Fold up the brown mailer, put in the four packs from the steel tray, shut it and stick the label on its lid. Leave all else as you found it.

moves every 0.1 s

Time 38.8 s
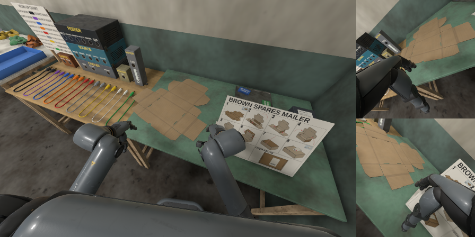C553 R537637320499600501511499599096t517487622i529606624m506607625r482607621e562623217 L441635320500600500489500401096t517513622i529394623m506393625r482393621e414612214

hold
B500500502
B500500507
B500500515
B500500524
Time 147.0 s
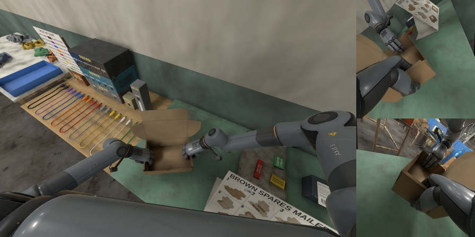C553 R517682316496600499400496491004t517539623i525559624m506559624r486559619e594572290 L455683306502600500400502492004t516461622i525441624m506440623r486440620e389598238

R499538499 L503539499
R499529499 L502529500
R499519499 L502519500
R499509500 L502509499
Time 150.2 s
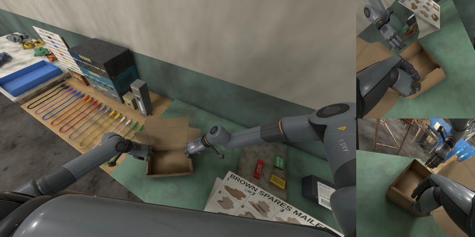C553 R519675316500600500400500492009t517534623i525560624m506558625r486558621e596564292 L453675310499600500400499492007t517464622i525442624m506441624r486442621e387596240

R499505499t500501500i500498500m500499500 L500505499t500501502
R499510500t500504499i500498500m500498500 L500511500t500497499i500503499
R500512501t501510497i500495498m500497499 L500512501t502486495i499509497m500504498
R500512500t500499501i500499500m500500501 L500511500t500499500i500499500m500501500
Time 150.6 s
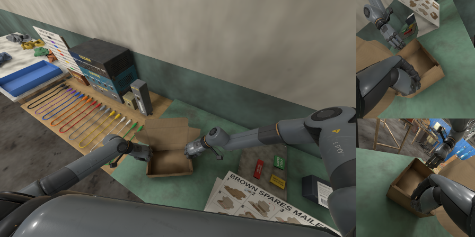C553 R519678316499600500400499492000t517542621i524555623m506555624r486558621e595567291 L453680310499600500400499492000t518459621i524447623m506445623r486442621e388597240

R501511499500499500500t500501500i500499500m500499500 L501510500i500497501
R503513499 L500512499m500497502
R503516499t500497501i500504503m500504502 L499514500i501493502m500495503
R504517500i501506503m500506502 L499515500i501491503m500494504
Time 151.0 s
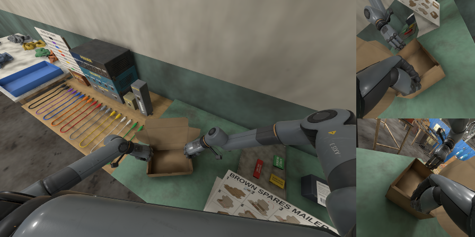C553 R518679318498600500400498492000t517537623i524550622m506552622r486558621e594569293 L454681312500600502400501492000t517463623i524450622m506447621r487443620e389598243

R505518500i501509504m500508503 L498516500i501489504m500493505
Ri501511504m500508503 Li501488504m500491505
R506518500i501513505m500509504 Li501486505m500490506r500499501
R506519500i501514506m500510505 Li501485505m500489506
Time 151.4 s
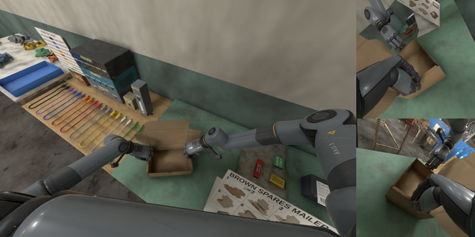C553 R517679318498600500400498492000t517536624i524551621m506553622r486558621e594569294 L454680312501600503400501492000t517463623i524449622m506447622r486443621e389598244

Ri501516506m500510505 Li501483505m500488507
R506517500t500497500i502521506m500515505r500503500 L498516500t500504500i502479505m500484507r500496501
R506511500t500496500i502524505m500517504r500504500 L498509500t500505501i502476505m500481507r499494500
R505502500t500496500i502525505m500516504 L499500500t500504500i502474504m500480506r499494500
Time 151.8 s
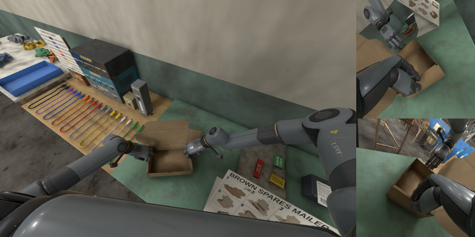C553 R519678318499600500400499492010t517533624i524557624m506562624r486561621e595568293 L452680312500600502400500492008t517467624i524444624m506442624r486438621e389597242

R502490499i502523504m500513503 L502488500i502475504m500481506r500497500
R499480499i501515501m500505501 L504478500i502480502r500501500
R500481500i499492498m500493498 L500481499i500505499m500505498
Ri499486498m500491498 Li499514498m500511496
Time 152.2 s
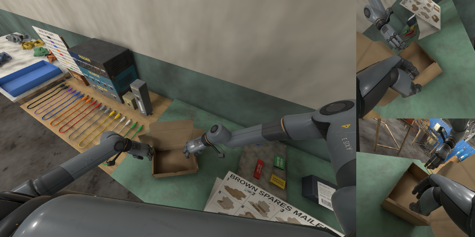C553 R519672316500600500400500491021t517532624i526571626m506567626r486562621e596561292 L453673310499600501400499492024t517468623i526426626m506430627r486438621e386594240

R499499499i499488498m500492498 Li499515498m500511496
hold
Ri500498499 L500501501
Ri500499500
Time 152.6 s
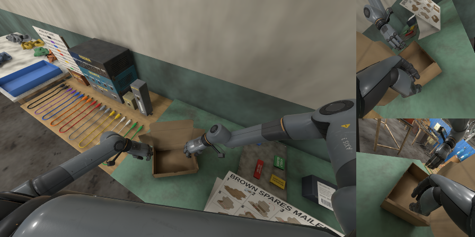C553 R519672316500600500400500492014t517531624i525562625m506562624r486562621e596561292 L453673310499600500400499492014t517468623i525438625m506438624r486438621e386594240

L504501498500499500500t500497500i500505500m500505500r500504500
L512505496500498500500
L517507496500497500500t500496500
L515506497t500497499i500502499m500501499
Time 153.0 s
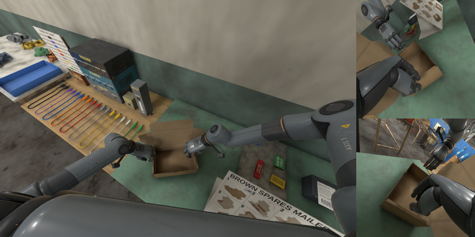C553 R519672316500600500400500492014t517532624i525562625m506562624r486562621e596561292 L458675309499600500401499488006t517465623i524442625m506442624r486442621e388597240

L511506498500499500500t501491497i500505498m500502499
R501500500 L505509499t501500500i500501500m500500501
L501511500t500496499i500502500m500501500
L500511500t501493498i500504499m500503499
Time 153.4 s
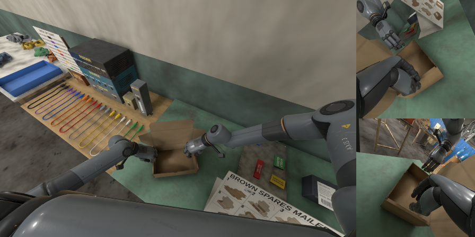C553 R519672316500600500400500492014t517532624i525562625m506562624r486562621e596561292 L460679309499600500401499488000t517460622i524445624m506443624r486442621e390599240

L500511500t501489496i499506497m500504498
L500510500t499505502i500497501m500498501
L500510499
L499512499m500493503
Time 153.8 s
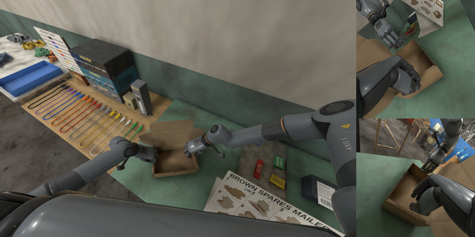C553 R519672316500600500400500492014t517532624i525562625m506562624r486562621e596562293 L460681310500600502401500488000t516463623i524449622m506448622r487443620e391600241

R505492503500501500500t500495500i501505500m500506500r499506500 L499513499i501493503m500492504
R513476505t500489500i501511500m500511500r499511500 L498513499i501491503m500491505
R526466508499502500500t500484500i501515500m500513500r499511500 L498513499i501489504m500489506
R539464510499503500500t500482500i502517500m500514500r499513500 L498514499i501488504m500488506r500498502
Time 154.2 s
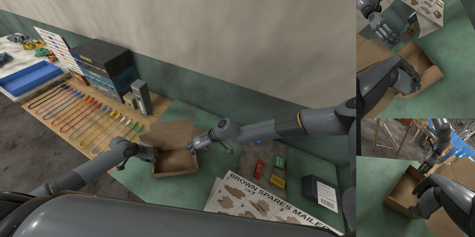C553 R527661318500600500400500494039t517519624i526575625m506574624r485573621e602553291 L460681310500600502401501488000t516464623i524449622m506448621r487444620e391600241

R547463512499504500500t500482500i502517500m500516501r498517500 Li501486504m500487506
R549463513499504500500t500482500i502518500m500518501r499516501 Li501485504m500486507r500497502
R548465513499503500500t500483500i501514500m500520500r499516500 L499510499t500502500i502481504m500483507r500494501
R546466513499503500500t500486499i501513500m500518499r499516499 L499502499i502480504m500481507
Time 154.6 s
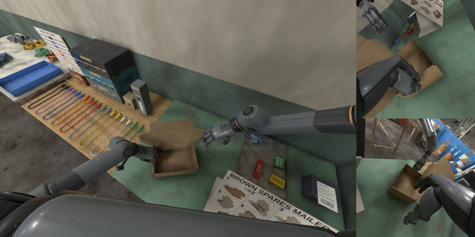C553 R548644323499600501400499499084t517496624i528596625m506597625r483593622e613540279 L460681309500600502401500488009t516465624i525439625m506440625r486440621e391600241

R540470511499503499500t500490498r499512499e515485474 L501491499i502480504m500481506r500494501
R532477507499502499500i500505499r499509499 L501475502i500502499m500498500r500500499
R521485503i500503499 L500475499i499510498m500508497r500502499e495493497
L499488498m500511496
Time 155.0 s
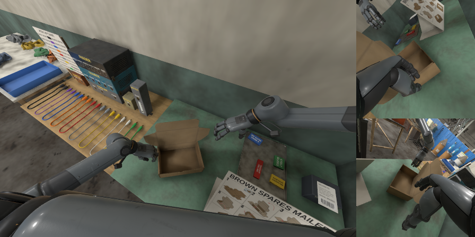C553 R559635325500600500400500502096t517489622i529604624m506605625r482605621e617535269 L460673308499600501401499488013t516466623i525437625m506435627r486439621e389598239

Li500505499
R499501502 Li500502500
R500501502
L500500500
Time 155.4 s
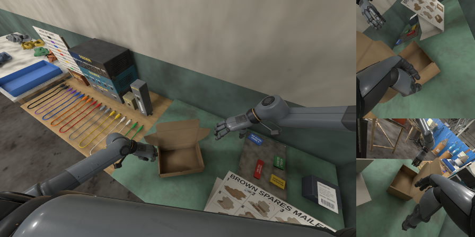C553 R560636325500600500400500502096t517489622i529604624m506605625r482605621e618534268 L460673308499600500401499488009t516466623i525440625m506440624r486440621e389598239

hold
R501500498 L501499497
R501500498 L501499497
hold
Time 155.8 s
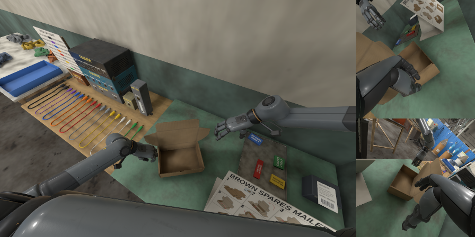C553 R560636325500600500400500502096t517489622i529604624m506605625r482605621e618534268 L460673308499600500401499488009t516466623i525440625m506440624r486440621e389598239

hold
hold
hold
hold
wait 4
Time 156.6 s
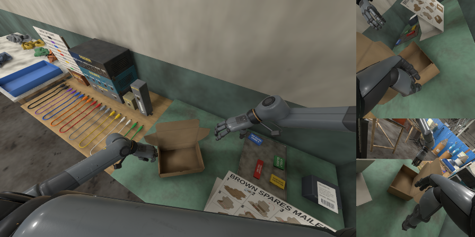C553 R560636325500600500400500502096t517489622i529604624m506605625r482605621e618534268 L460673308499600500401499488009t516466623i525440625m506440624r486440621e389597239

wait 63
L500500500500499500500t501504500i500497500m500497500r500497500
L499500500t501503500
Lt500507500i501494500m500494500r499494500
Lt500503500i500498500m500498500r500498500
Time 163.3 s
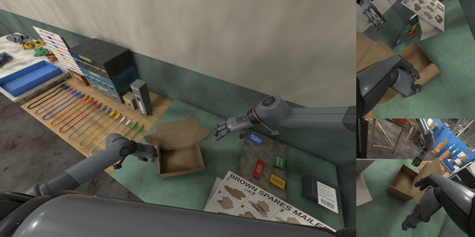C553 R560636325500600500400500502096t517489622i529604624m506605625r482605621e618534268 L460673308499600500401499487016t517469624i525437625m506436624r486436621e389597238

L499500499t500507500i501494500m500494500r499494500
Lt500502500i500498500m500498500r500498500
L499500500t500507500i501493500m500493500r499493500
L499500500t500502500i500498500m500498500r500498500
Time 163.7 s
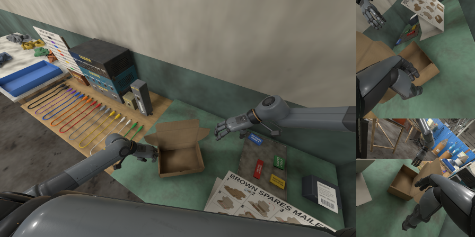C553 R560636325500600500400500502096t517489622i529604624m506605625r482605621e618534268 L460673308499600500401499487027t517475624i525432625m506432624r485431621e389597238

L499500500500499500500t500507500i501494500m500494500r499494500
Lt500502500i500499500m500499500r500499500
L499500499t500507500i501494500m500494500r499494500
Lt500502500i500498500m500498500r500498500
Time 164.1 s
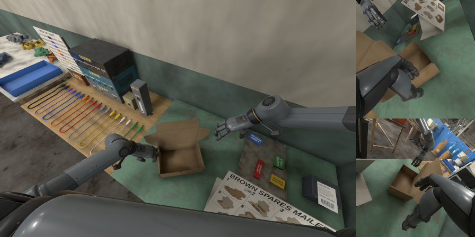C553 R560636325500600500400500502096t517489622i529604624m506605625r482605621e618534268 L459673307499600500401499486037t517480624i526427625m506427624r485427621e389597238

Lt500506500i501493500m500493500r499493500
L499501500t500501500i500498500m500498500r500499500
Lt500506500i501494500m500494500r499494500
L499500499500499500500t500502500i500499500m500499500r500499500
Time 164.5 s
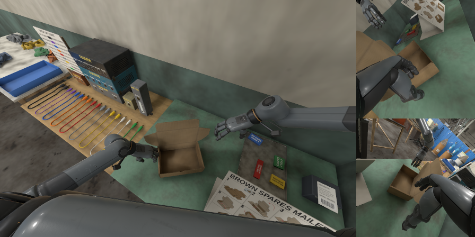C553 R560636325500600500400500502096t517489622i529604624m506605625r482605621e618534268 L459673307499600500401499486047t517484624i526422625m506421625r485422621e388597238

Lt500507500i501494500m500494500r499493500
Lt500502500i500498500m500498500r500498500
L499500500t500507500i501494500m500493500r499494500
Lt500502500i500498500m500498500r500499500
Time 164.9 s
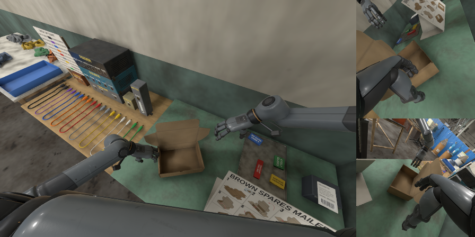C553 R560636325500600500400500502096t517489622i529604624m506605625r482605621e618534268 L458673307499600500401499486057t517490624i527417625m506416625r484416621e388597237

Lt500507500i501494500m500494500r499494500
L500502500t500511500i501490500m500490500r499489500
L500507500t500514500i501488500m500486500r499486500
L500512500i501490500
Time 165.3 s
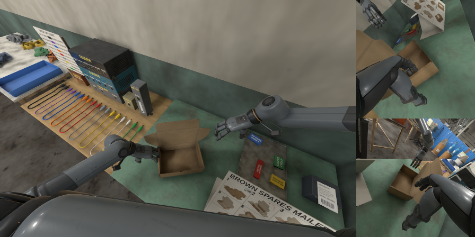C553 R560636325500600500400500502096t517489622i529604624m506605625r482605621e618534268 L458674307499600500401499486080t516502624i528406625m506405625r483405621e389597237

L499513500
L500511499
L500508499
L500505500
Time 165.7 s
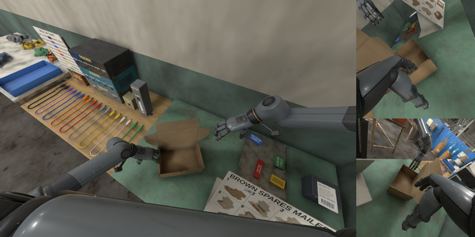C553 R560636325500600500400500502096t517489622i529604624m506605625r482605621e618534268 L458679307500600500401500486090t516506624i528400625m506401624r483401621e390599237

hold
hold
hold
Lm500499501
R500500500 L499503500
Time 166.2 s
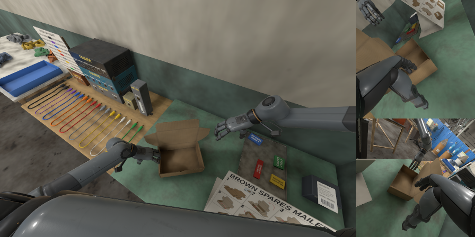C553 R560636325500600500400500502096t517489622i529604624m506605625r482605621e618534269 L459679307501600501401501486089t516506624i528400625m506401624r483401621e390599238

hold
hold
Lm500498501
hold
hold
hold
hold
hold
Lm500497501
hold
Lm500497500
hold
Lm500496500
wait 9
L500505500
L500507500
L499508500
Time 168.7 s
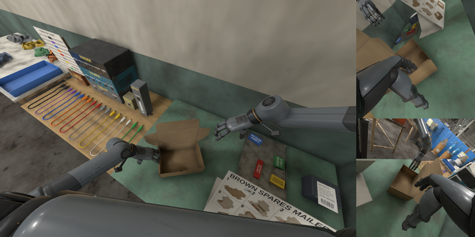C553 R560636325500600500400500502096t517489622i529604624m506605625r482605621e618534269 L459679308501600501401501486089t516506624i528400625m506401624r483401621e390599238

L498510500m500495501
L498511500
L498511500m500495501
L498511500
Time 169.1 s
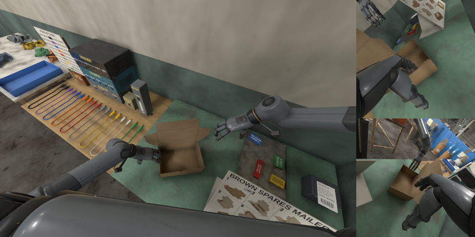C553 R560636325500600500400500502096t517489622i529604624m506605625r482605621e618534269 L459680308503600502401503486090t516506624i528400625m506401624r483401621e390599238

L498511500498499504500i500500499
Lm500495502
hold
hold
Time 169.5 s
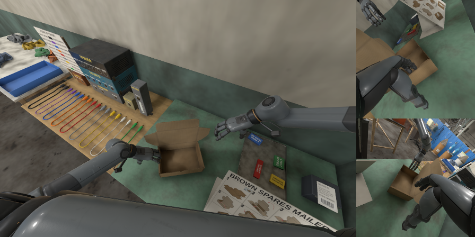C553 R560636325500600500400500502096t517489622i529604624m506605625r482605621e618534269 L459680308503600502401503485090t516506624i528400624m506400623r483401621e390599238

Lm500494502
Li500500501m500494503
hold
hold
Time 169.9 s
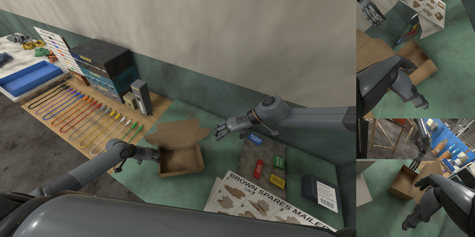C553 R560635325500600500400500502096t517489622i529604624m506605625r482605621e618534269 L459680308503600502401504485090t516506624i528400625m506400625r483401621e390599238

hold
hold
hold
Lm500493501
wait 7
Lm500493500
hold
hold
Lm500493501
hold
Li500500499
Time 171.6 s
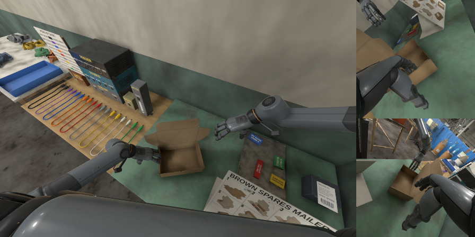C553 R560635325500600500400500502096t517489622i529604624m506605625r482605621e618534269 L459680308503600502401503485090t516506624i528400625m506400624r483401621e390599238

hold
hold
hold
L500505500
L501500501i500500501m500494502
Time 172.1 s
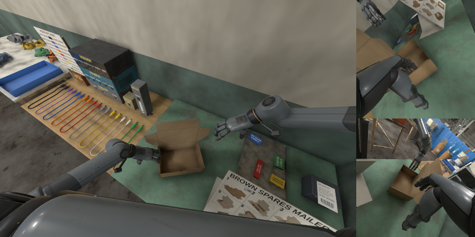C553 R560635325500600500400500502096t517489622i529604624m506605625r482605621e618534269 L458680308503600502401503485091t516506624i528400624m506398625r483401621e390599238

L507494506
L512489512m500501500
L511501512m500505499
L507517510m500506499
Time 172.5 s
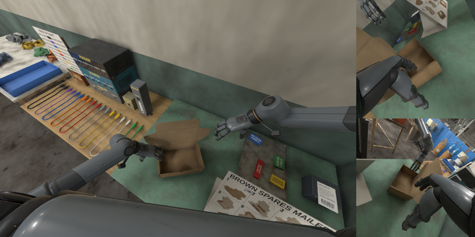C553 R560635325500600500400500502096t517489622i529604624m506605625r482605621e618534268 L462678311499600500401499485092t516506624i528400625m506396625r483401621e392601241

R499501500 L499521506
R499501501 L492517503
L488510500
L487503500500501500500
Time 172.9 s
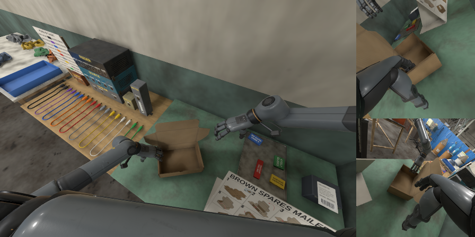C553 R560636325500600500400500502096t517489622i529604624m506605625r482605621e618534268 L460685312499600500401499485090t516506624i528400625m506400625r483401621e394603243

L484501500500502500500i500501500
L483501501500502500500
L483501501
R500500500 L484500501500502500500
